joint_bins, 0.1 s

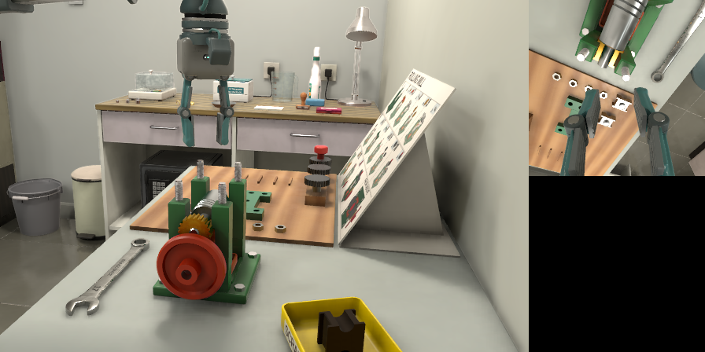R joints -9 96 129 129 0 -96 72, 754 115 191, 0 -1 -100, -89 -46 0, 36. Torso joints 653. Base. Camera 931 -569 336, -13 95 -28, 99 14 3

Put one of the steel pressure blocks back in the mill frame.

122 125 127 127 130 132 109 89 128 128 128 128
